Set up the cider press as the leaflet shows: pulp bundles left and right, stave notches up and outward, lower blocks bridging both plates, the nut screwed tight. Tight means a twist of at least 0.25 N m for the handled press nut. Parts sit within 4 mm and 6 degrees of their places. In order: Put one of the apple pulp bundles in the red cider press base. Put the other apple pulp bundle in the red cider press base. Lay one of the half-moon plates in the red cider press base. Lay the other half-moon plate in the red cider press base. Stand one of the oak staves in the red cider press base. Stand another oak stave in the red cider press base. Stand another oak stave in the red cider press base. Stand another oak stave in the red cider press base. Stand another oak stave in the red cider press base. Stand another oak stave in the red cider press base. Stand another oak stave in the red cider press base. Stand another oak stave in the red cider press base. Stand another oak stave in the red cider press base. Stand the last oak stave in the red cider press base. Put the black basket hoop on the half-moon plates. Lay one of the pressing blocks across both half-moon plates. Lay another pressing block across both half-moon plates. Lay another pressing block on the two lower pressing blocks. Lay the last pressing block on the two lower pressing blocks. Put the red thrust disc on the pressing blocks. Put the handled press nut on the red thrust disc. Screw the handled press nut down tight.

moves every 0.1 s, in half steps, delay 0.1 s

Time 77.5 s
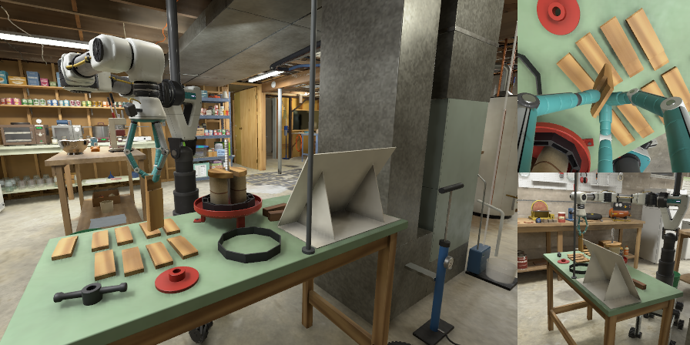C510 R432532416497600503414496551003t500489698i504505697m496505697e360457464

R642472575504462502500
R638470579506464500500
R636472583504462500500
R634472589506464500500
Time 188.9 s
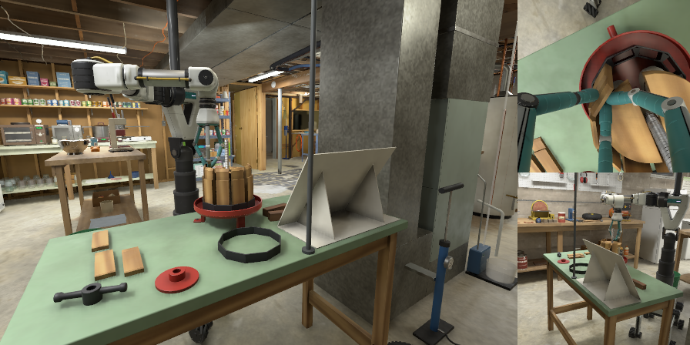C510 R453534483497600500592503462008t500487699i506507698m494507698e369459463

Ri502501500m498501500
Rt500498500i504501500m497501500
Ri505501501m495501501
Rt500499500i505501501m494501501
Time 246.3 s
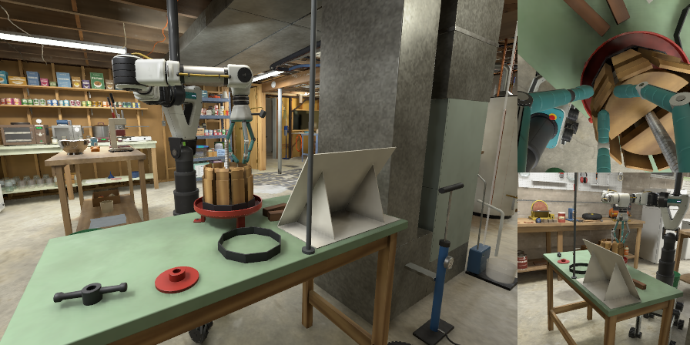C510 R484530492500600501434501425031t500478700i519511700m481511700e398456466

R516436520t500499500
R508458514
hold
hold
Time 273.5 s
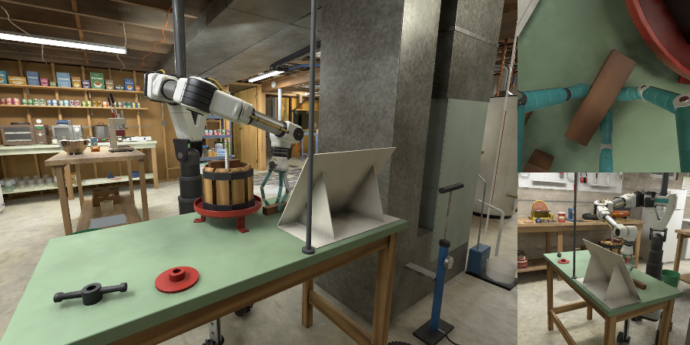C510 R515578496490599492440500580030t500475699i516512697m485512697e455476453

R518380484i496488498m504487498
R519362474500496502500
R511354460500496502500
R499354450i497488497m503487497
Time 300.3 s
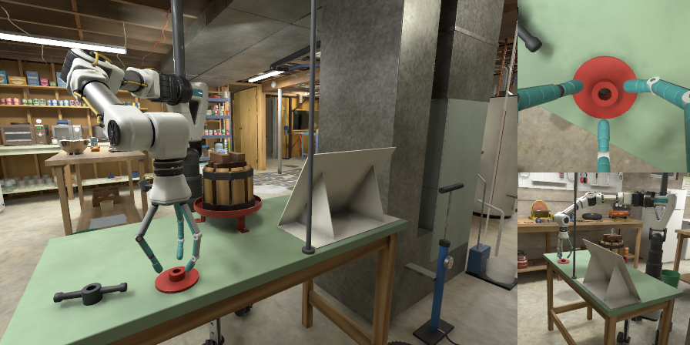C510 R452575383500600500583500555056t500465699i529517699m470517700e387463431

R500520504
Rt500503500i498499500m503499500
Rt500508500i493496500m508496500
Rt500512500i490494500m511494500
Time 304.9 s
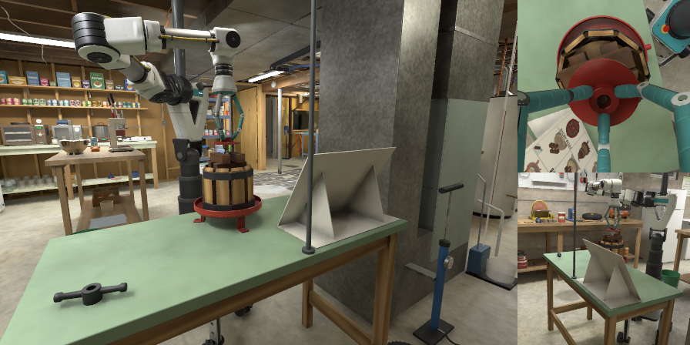C510 R471510476500600501532499595029t500479698i518510699m482511699e394441432

R500536504
R500518504
hold
hold
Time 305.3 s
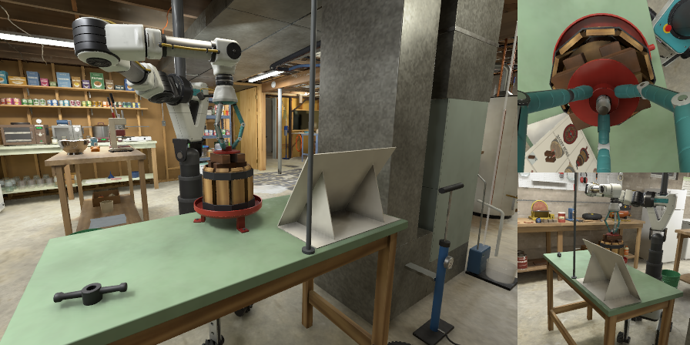C510 R471517476500600501532499595029t500479698i518510699m482511699e395444431

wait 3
Ri480491493m519488493
R498496502
hold
hold
R498500504t500506499i490495497m510494497
Rt500499500i500499500m501500500
Ri501500500m499500500
Rt500499500i501501500m499501500
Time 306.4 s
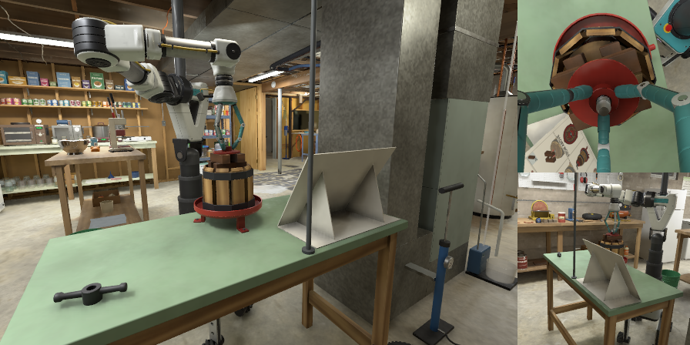C510 R471517476500600501532499595031t500477699i519511699m481511699e394444431

R500498502t500499500i502501500m499501500
Rt500497500i502502500m498501500
Rt500492500i506504500m493504500
Rt500494500i506503500
Rt500496500i505502500
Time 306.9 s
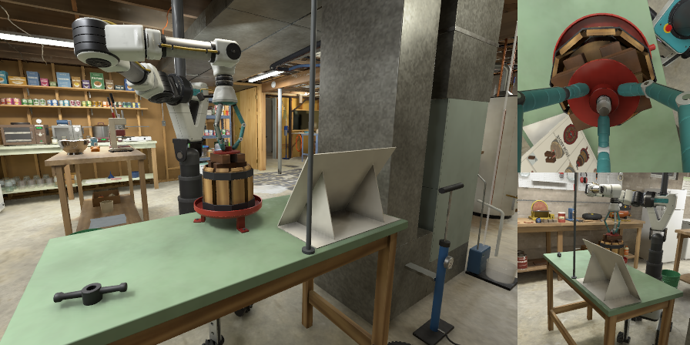C510 R471517476500600501532499595043t500471699i524514699m476514699e394444431

hold
R498492504t500499501
R498482504
R496462500
R494442490
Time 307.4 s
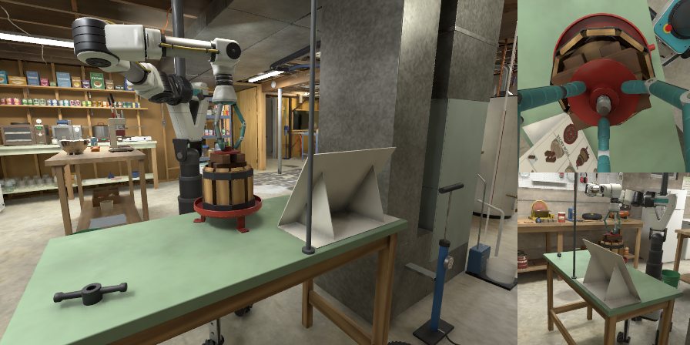C510 R471516476500600502532499595050t500469700i527515699m473516699e394444431

R487436470t500494500i505503500m495503500e464490503
R473444439
R460470409500498500500
R447500387500494500500
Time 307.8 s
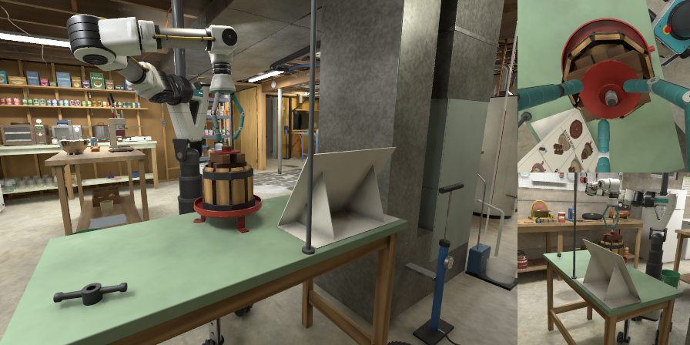C510 R469507472500600501532499595058t500464700i531517699m469518699e390443432

R439528375498490500500
R435546370498486500500
R433554370498482500500
R433560372498480500500
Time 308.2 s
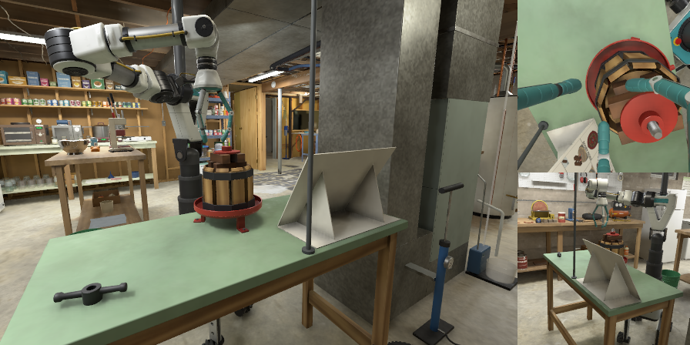C510 R460510452500600502527498596061t500463700i532518699m468518699e374451433

R431562376496478500500
R431564378496478500500
R431566380496478500500
R431568380498480500500e451528523
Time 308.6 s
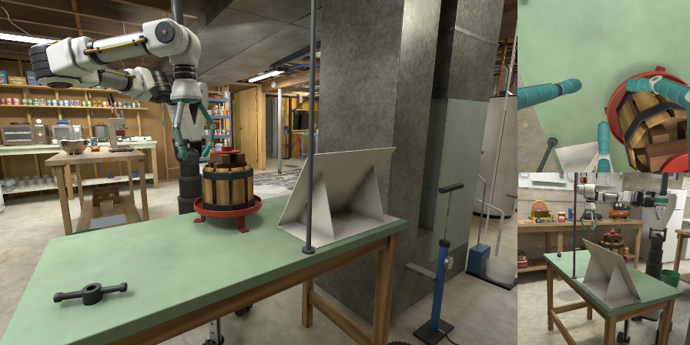C510 R449520430500600502515498599061t500463700i532518699m468519699e361458437

R431570380498480500500e461526521
R431572380498478500500
R431574382496478500500
R431578384496478500500
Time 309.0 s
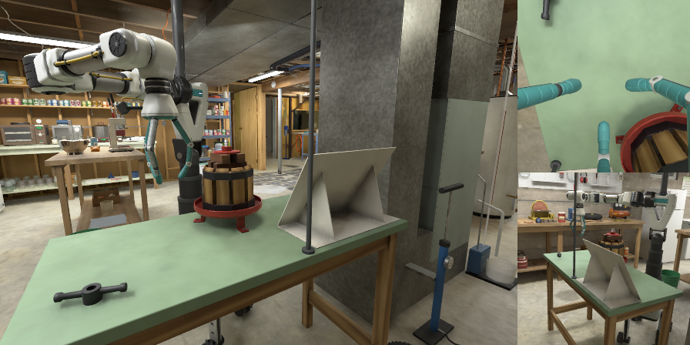C510 R438532409500600502504498600061t500463700i532518699m468519699e354462440

R431582388496480500500
R435586390496478500500
R436590392496478498500
R440596397496478500500
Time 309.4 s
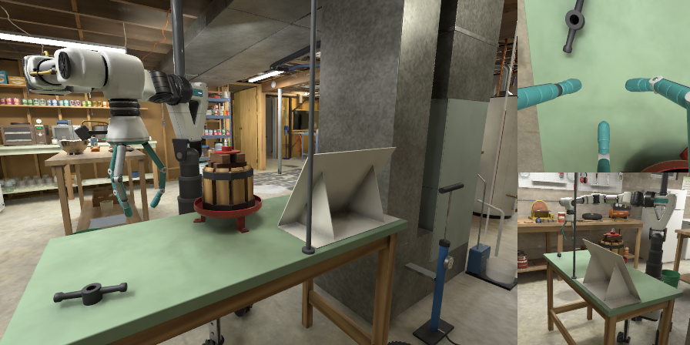C510 R426546390500600501491499600061t500463700i532518699m468518699e353462440

R444600405496480500500
R454602417496482500500
R466590435496486498500
R477568455
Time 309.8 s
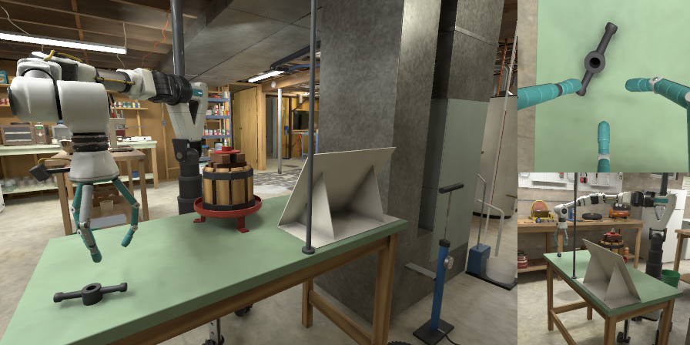C510 R417563373500600501479499598061t500463700i532518699m468519699e361461437

R487542476
R494520490
R498504500498500500500
R500498504
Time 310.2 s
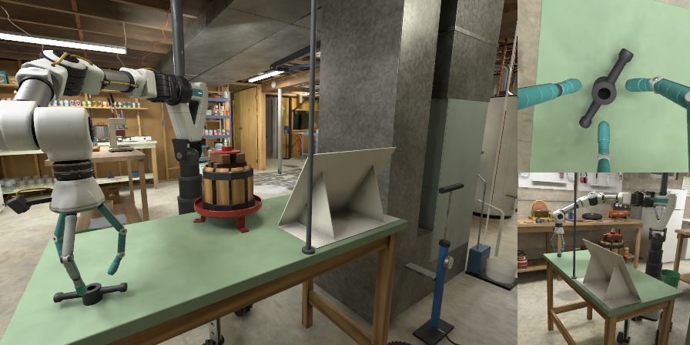C510 R414573367501600500476500597061t500463700i532518699m468519699e367462435

hold
hold
R498510508500498500500
R498526510
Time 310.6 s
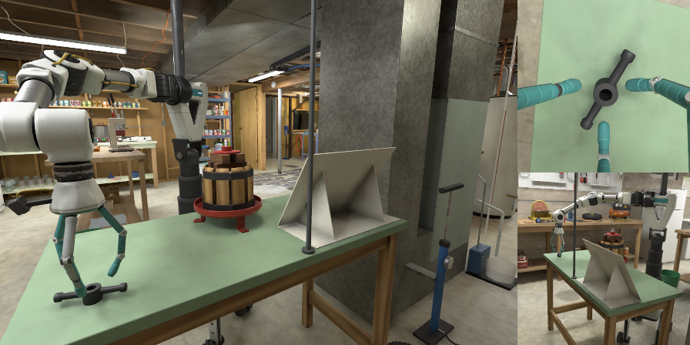C510 R414574366500600500476500597061t500463700i532518699m468519699e367462435

R498538510
R500538508
R500526506
Rt500503500i498499500m502499500
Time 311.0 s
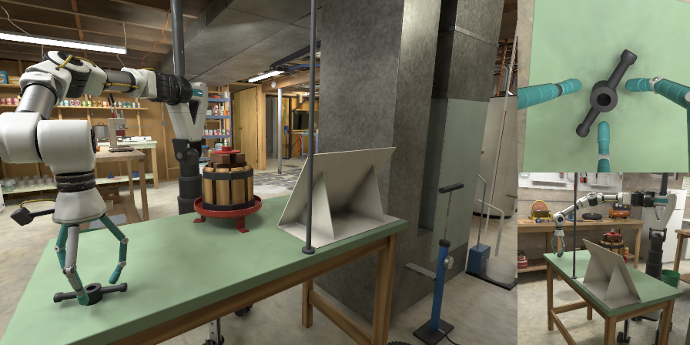C510 R414579367500600500475500597061t500463700i532518699m468519699e370463434

Rt500509500i493496500m507496500
Rt500512500i490495500m510494500
Rt500512500i490495500m510494500
Rt500512500i490495500m510494500
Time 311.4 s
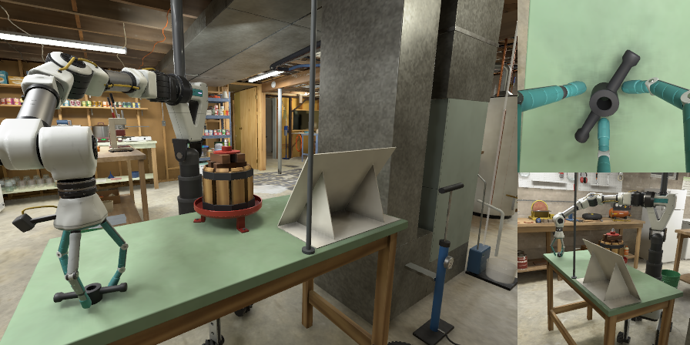C510 R414581367500600500475500597046t500471700i526515699m474515699e371464434

Rt500505500i491495500m509495500
Rt500502499i500499500m500499500
Rt500508497i494495497m505496497
Rt500515495i486490494m513491494
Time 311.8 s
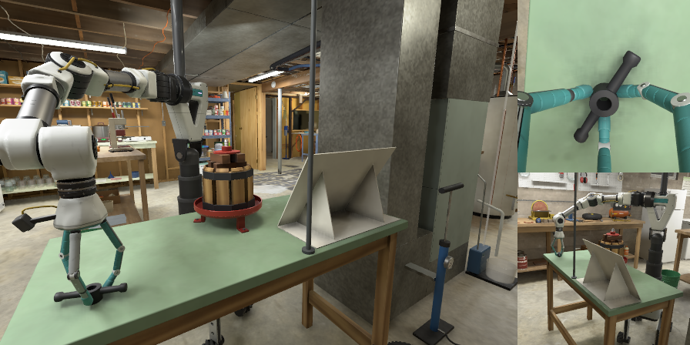C510 R414581367500600500475500597030t500478700i519512700m482511700e371464434

Rt500518494i480487492m519488492
R498492506m517488493
R500482506500498500500i482486493
R502464510500494500500t500514496i485487494m514491495
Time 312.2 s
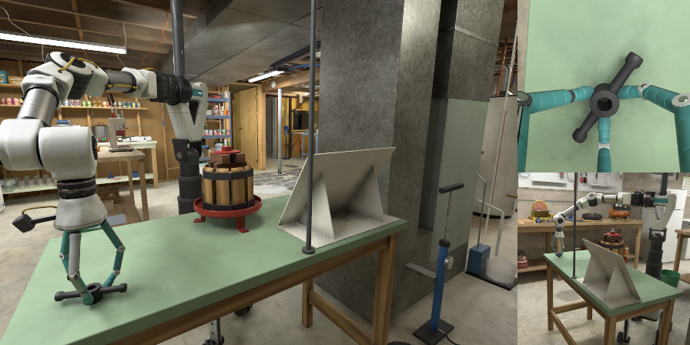C510 R414582367500600500475500597027t500480699i517512699m484510698e371464434

R511436522500478500500t500511497i489489495m511493496
R521410541500460500500i489488495
R537390563500436500500t500513496i487487494m512492495
R550384583500420502500t500515496i484486494m514490495
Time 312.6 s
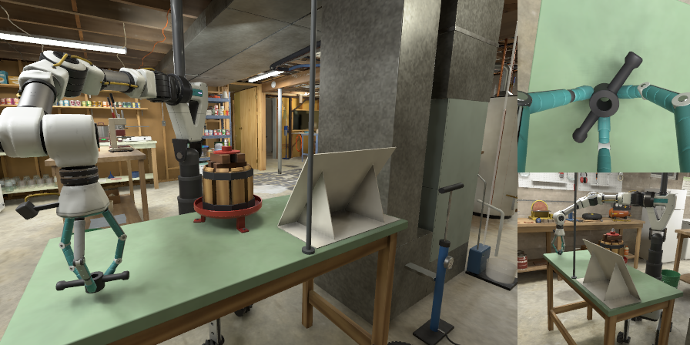C510 R416574369500600500465500594028t500480699i518512699m484510698e366462435

R562386599500408502500t500517495i482485492m516489494
R567392610500404502500
R569398616502402500500
R571402620502402500500
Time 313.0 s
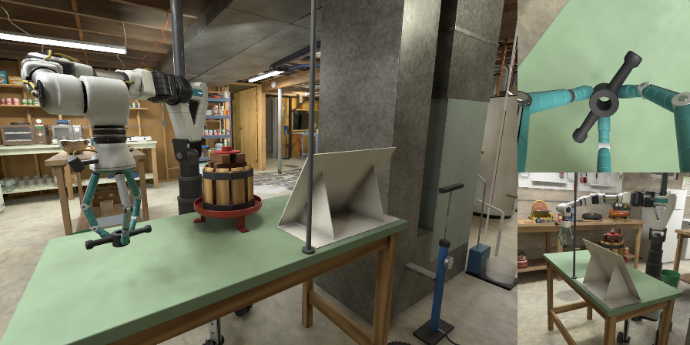C510 R425556384500600499425501566027t500480699i518511699m484510698e356461439

R571406622502402500500
R571408624502402502500
R571410624502402502500
R571412626502402500500
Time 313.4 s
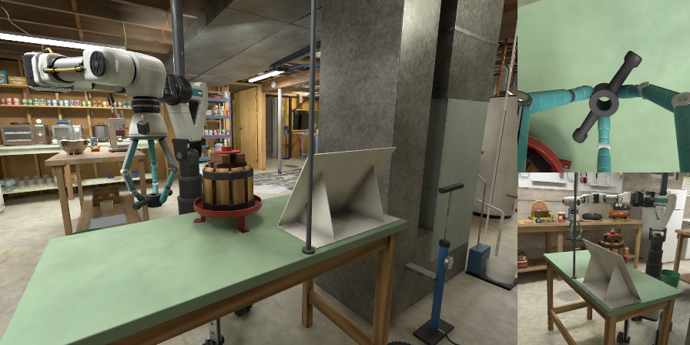C510 R437541403500600499401500516027t500480699i518511699m484510698e355460439

R569414626502402500500
R567414628500402500500i483484493m515489495
R565416630500404500500
R565416632500404500500
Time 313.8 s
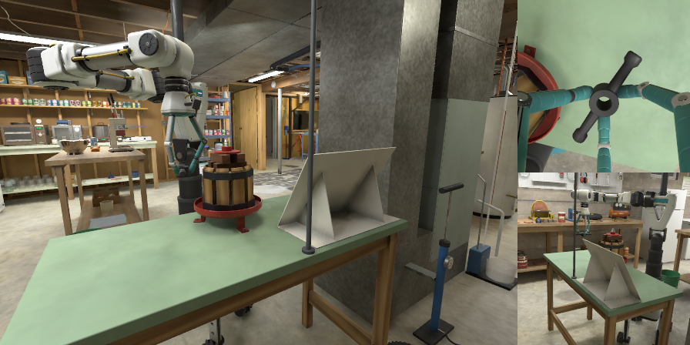C510 R448527424500600499408500460027t500480699i518511699m484510698e360458437

R563418632502402500500
R561420633502402500500e578470482
R557424637502402500500e582462484
R555430639500406500500
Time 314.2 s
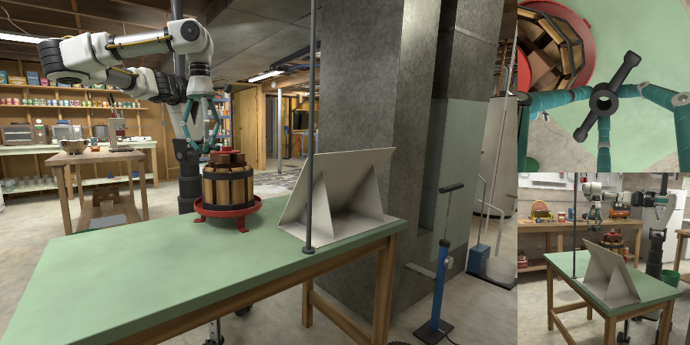C510 R459514445500600500444500417027t500480699i518510699m484509699e372454433

R549442637500416500500
R541458629500430500500
R530476605502454500500
R518490574502474500500i482484492m514489494
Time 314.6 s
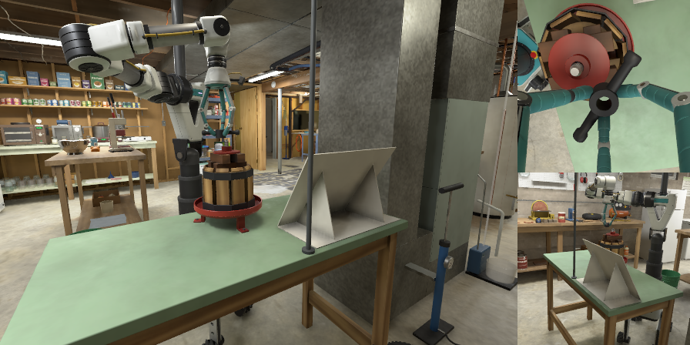C510 R468504467500600499491499400027t500480699i518510699m484509699e389447431

R509498542
hold
hold
hold
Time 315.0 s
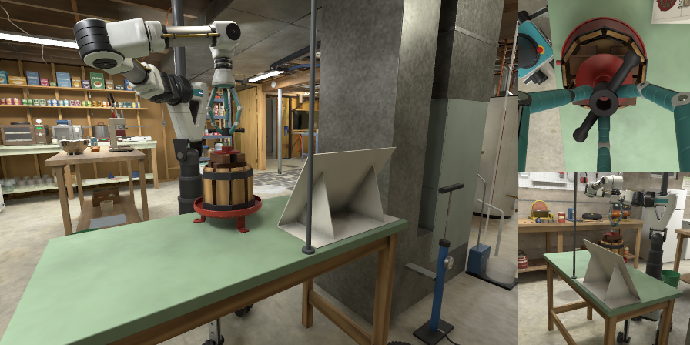C510 R471503477500600500503500400027t500480699i518510699m484509699e396445431

R496502502502500500500
R496508500504500500500t501517495m513489495
R496518500
R496524500504500500500
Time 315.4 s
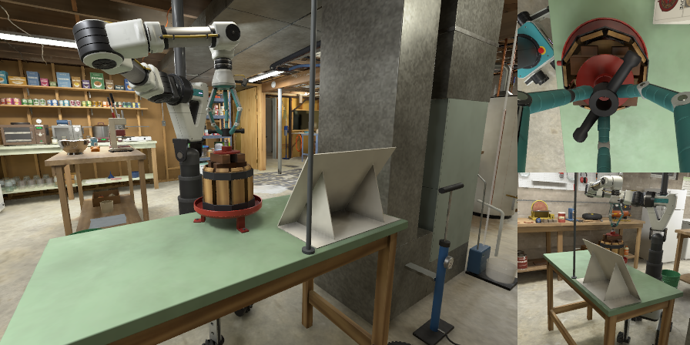C510 R470504477500600501503501400027t500480699i518510699m484509699e396446431

R498522502
R500516502502506500500
R498508504500542500500e486502500
R498502506500582500500e486494502
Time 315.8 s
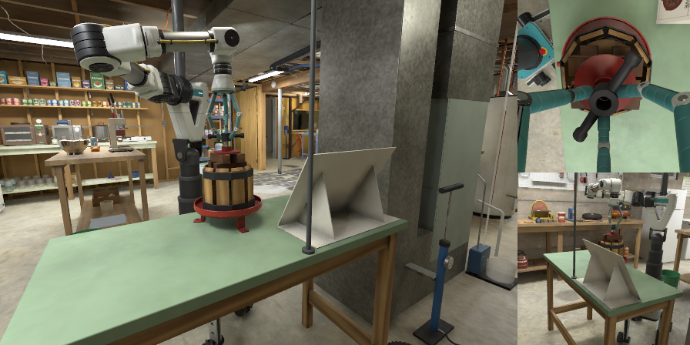C510 R470508476500600503502503400027t500480699i518510699m484509699e394448431

R498500508500616500500
R498500508500628500500t501516495i482484492m511489495
R500500508500632500500
R500500508500632500500
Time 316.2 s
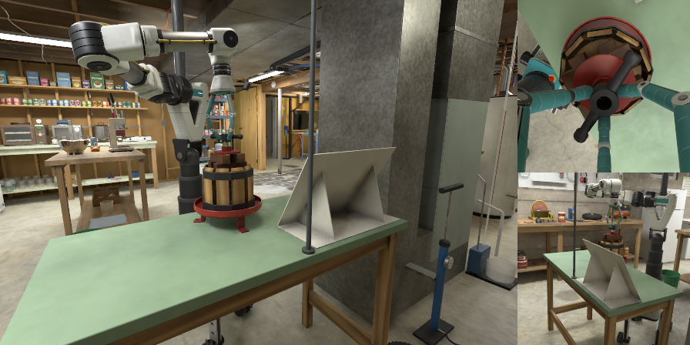C510 R470508476502600503450503413027t500480699i519510699m485509699e393447431

R500500508500632500500e496496502
R502500508500632500500e494494500
R502500508500632500500e500492502
R502500506500632500500e498498500
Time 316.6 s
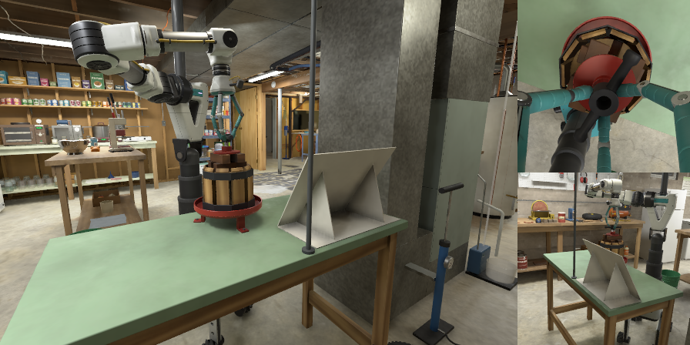C510 R470509477503600501404503471027t500480699i519510699m485509698e393446431

R502500506500632500500t501517495m509489496
R504500504500634500500
R504500504500634500500e502496500
R502500502500632500500
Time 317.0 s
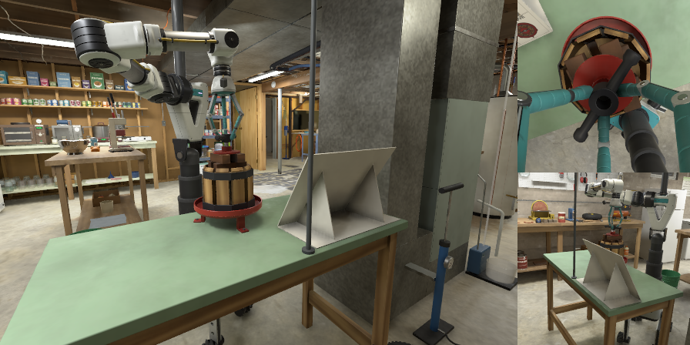C510 R471509477503600498411503545027t500479699i519509699m485509698e395445431

R502500502500632500500
R502500502500632500500e500496500
R502500502502632500500
R500500500502632500500
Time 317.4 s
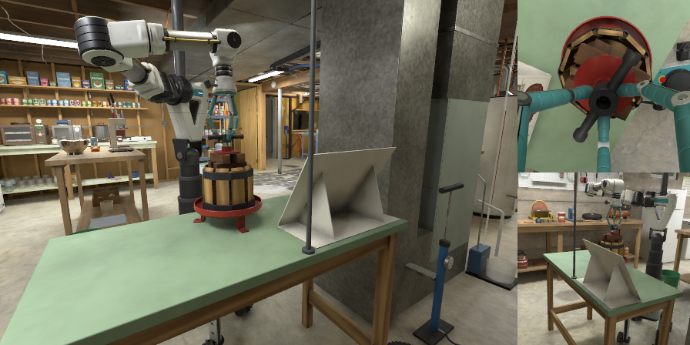C510 R471509477501600497466503594027t500479699i519509699m485509698e397444432

R500500500500632500500e496500500
R498500500500626500500
R498500502500590500500
R498500502500550500500t501517495m508490496
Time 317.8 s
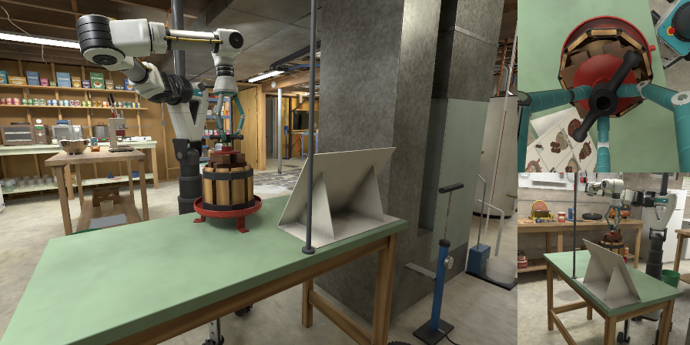C510 R471509476499600497539503592027t500479699i518509698m484508698e398443432

hold
hold
hold
hold
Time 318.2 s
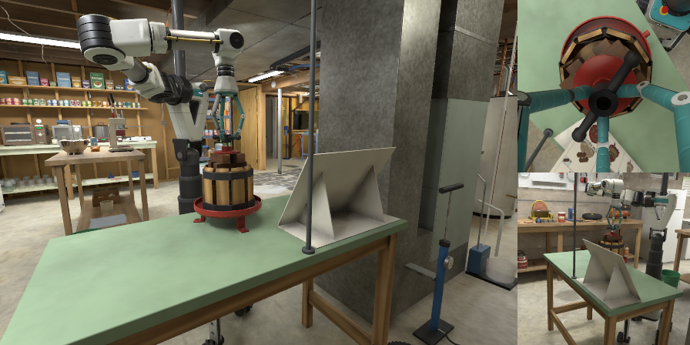C510 R471509476498600498558503581027t500479699i518510698m484508698e398443432

R498502504t501509497i491492496m505495498
Rt500499500i500499500m501500500
Ri501500500m499500500
R498500502t500499500i502501500m499501500
Rt500499500i502501500m498501500
Rt500498500i502501500m498501500
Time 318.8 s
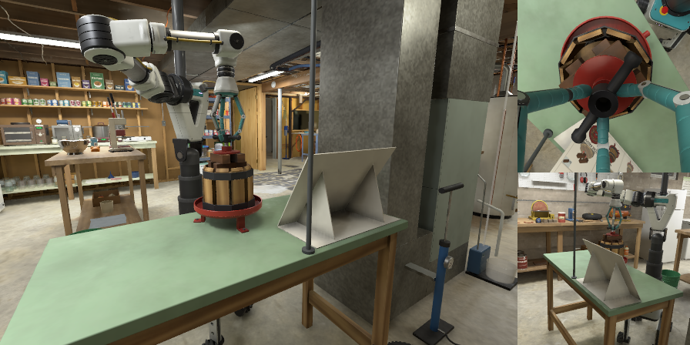C510 R471510476498600498558503581031t500477699i520511699m482509699e398443432

Rt500492500i507504500m492505500
Rt500492500i508505500m491506500
Ri505503501m493505501
hold
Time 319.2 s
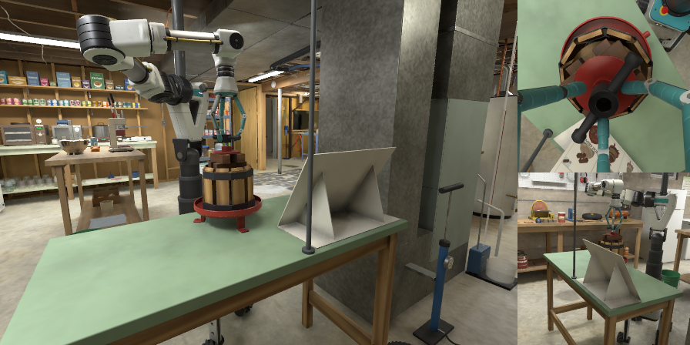C510 R471509476498600498558503581049t500469699i527515699m474515699e398443432

R500490504
R500474504
R498458504500490500500t500505500i495498500m505497500
R496452502500472500500t500511500i491495500m510494500e488488502
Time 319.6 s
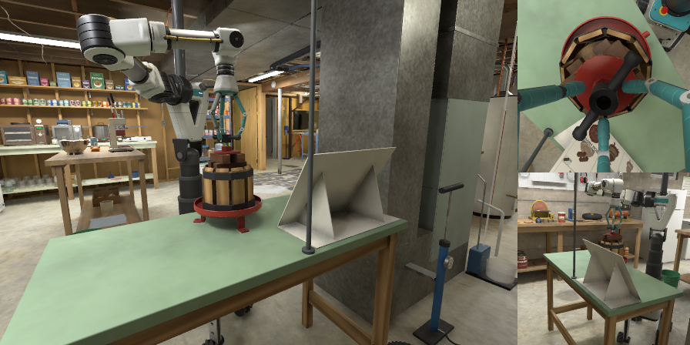C510 R471507476498600498558503581051t500468699i527516700m472516700e398442432

R492460500502448500500t500511500i489494500m511494500e486490504
R490474498502426502500t500511500i490494500m511494500
R488488498502410502500t500511500i490494500m510494500
R486496498502402502500t500504499i495497498m506497498
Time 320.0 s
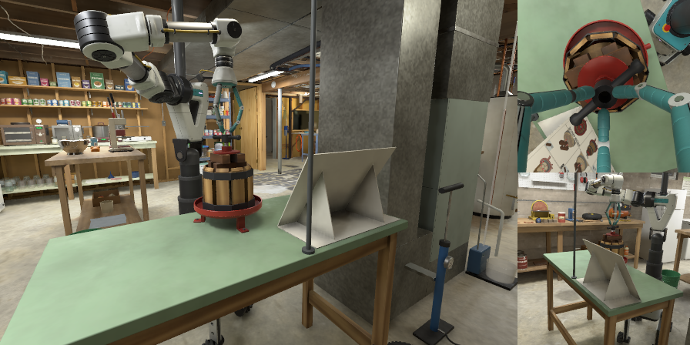C510 R470502476498600498531502595021t500483699i515509700m486508700e396440432

R486498498502400500500t500501500i499499500m502499500
R486498498502398500500t500499500i500500501m501500500
R486498498500398500500t500507499i492496498m508495498e476510499
R486498498500398500500t500501500i499499500m501499500e474508499
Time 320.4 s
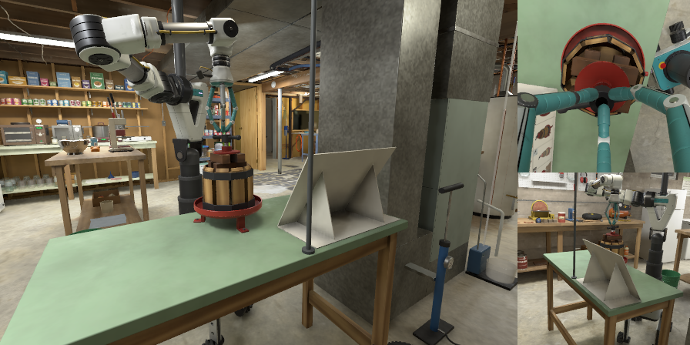C510 R468502475499600499474501597013t500486699i511506700m490506699e394443432

R486498498500400500500t500501500i497498499m502499499
R488498498502400500500t500505498i492495497m507496497
R488498496502400500500t500500501i499500500m500500501
R488498496500398500500t500503499i496498499m504497499
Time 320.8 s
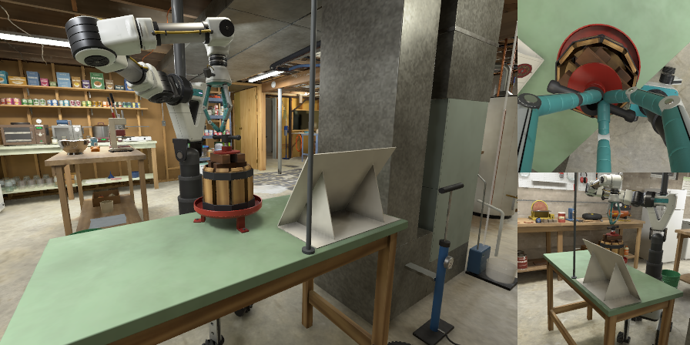C510 R466502474499600499425500567000t500492698i505502698m495502697e391444432

R486498498500398500500t500498502i504503502m496503502
R486498500500398500500t500499501e476506501
R486498498500398500500
R486498498500398500500
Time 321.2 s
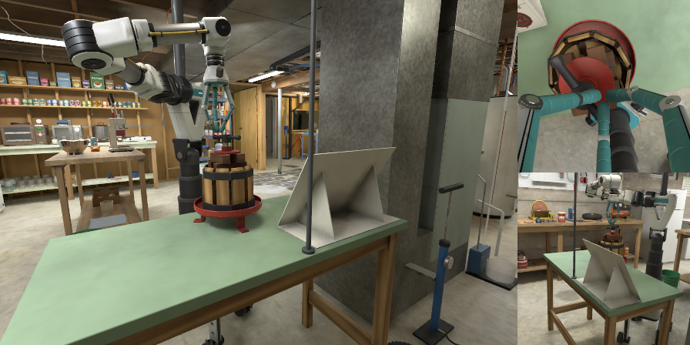C510 R464502473500600499401500514007t500490700i509505699m492505699e389446431

R486498498500400500500
R486498498500400500500
R488504498500410500500
R490518498500426500500
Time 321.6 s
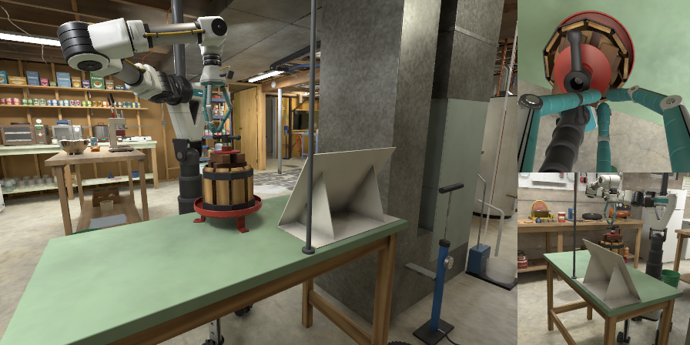C510 R462502472500600500409500458008t500490700i509505700m491505700e386447432

R492530500500450500500
R496534502500472500500
R496528510
R493518526
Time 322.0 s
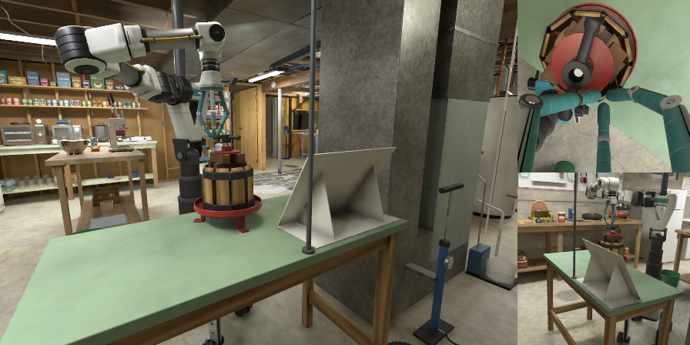C510 R461507471500600500425500434008t500490700i509505700m491505700e384449432

R491506540
R495500548
R501498550e520488500
R511498548
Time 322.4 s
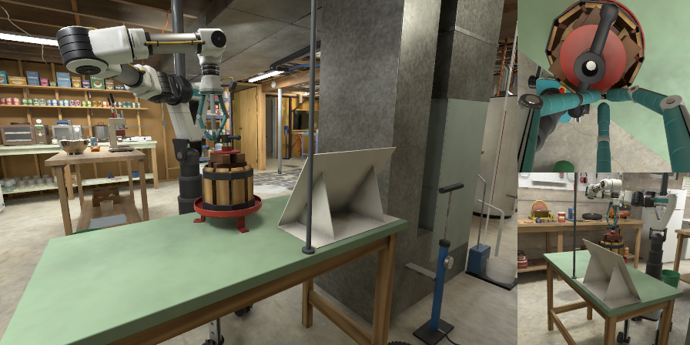C510 R460508477500600500425500433007t500491699i509505700m491505700e385449431

R525498551
R545498551
R563498543
R577500528
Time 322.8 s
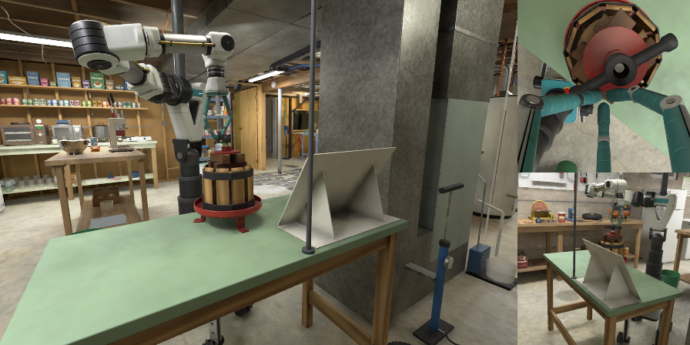C510 R464508485500600500425500434007t500491699i509505700m491505700e394446431

R580500502
R577502474i505499501
R563500449i506498501
R542500431i506499502e484504498
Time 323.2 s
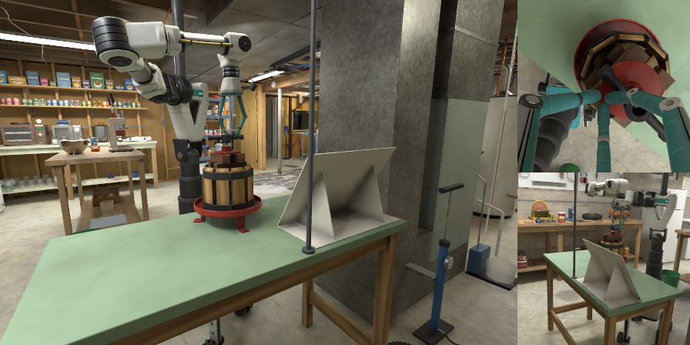C510 R477509484500600500425500434006t500490700i506505698m491505700e406444432

R514500422i505501502
R486500420i505502502
R462500431
R439502443i501501500
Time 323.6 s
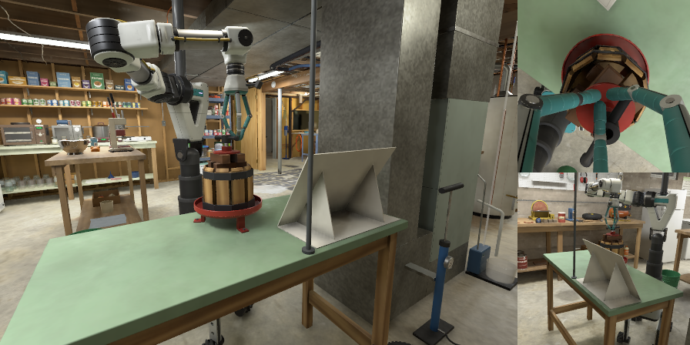C510 R480509472500600500425500434007t500490700i511505700m493500698e403445432

R423500468i498501499m497506501
R414500494i497500499m497508502
R419498524
R431500550m496504502
